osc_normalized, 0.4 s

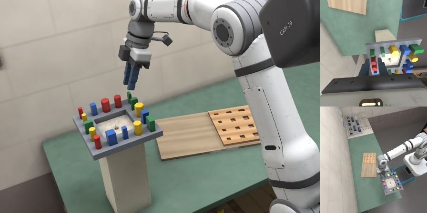R 648 78 1173, 6 31 -95, -99 14 -1, 24. Camera -229 483 1738, 72 -41 -56, -54 -84 -7

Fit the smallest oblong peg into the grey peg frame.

[-0.477, -0.006, 0.313, 0.207, -0.102, -0.508, 0.56]
